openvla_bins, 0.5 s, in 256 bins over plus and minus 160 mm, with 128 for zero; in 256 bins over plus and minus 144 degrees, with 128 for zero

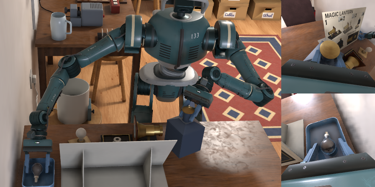R -410 304 1794, 1 98 -20, -99 -1 -11, 66. L 183 91 1793, -51 82 -26, -82 -38 42, 35. Base. Camera 1314, 8 -82 -56

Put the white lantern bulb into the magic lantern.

130 97 124 128 128 128 152 128 128 128 128 128 128 0 128 128 128
